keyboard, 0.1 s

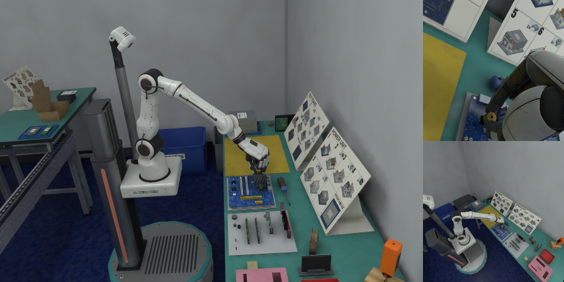R 140 995 1565, -1 100 0, 96 1 -26, 0, tips 15 52 176, 24 83 178, 9 64 89, -15 61 79, -31 60 72. Base. Camera 1048, -4 46 89, 100 9 0

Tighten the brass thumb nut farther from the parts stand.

> e1 thumb 1 1 0
